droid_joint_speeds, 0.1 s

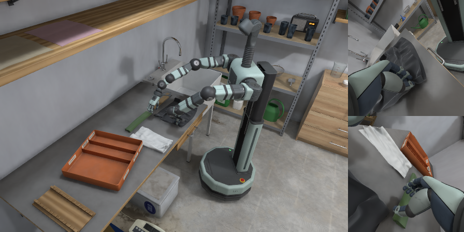R joints 94 -2 42 37 16 -27 -65, 690 -11 930, 5 -2 -100, 68 73 1, 45, tips 12 10 104, 18 68 105, 3 69 105, -10 69 102. L joints 100 8 19 62 -22 -56 -101, 522 84 873, -1 0 -100, 44 90 -1, 3, tips 13 -32 105, 18 -48 106, 4 -46 105, -10 -47 102. Torso joints 783. Base. Camera 740 1450 2039, -11 -78 -62, -99 11 3

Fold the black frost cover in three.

[0.06, 0.05, 0.01, 0.30, 0.02, 0.31, 0.01, 0.43, 0.000, 0.000, 0.000, 0.000, 0.000, 0.000, 0.000, 0.000, 0.000, 0.000, 0.000, 0.000, 0.00, 0.00, 0.02, -0.04, 0.00, -0.04, 0.01, 0.87, -0.003, 0.023, 0.005, -0.001, -0.017, 0.006, -0.003, -0.039, 0.010, -0.001, -0.034, 0.001, 0.000, 0.000, 0.000, 0.00]
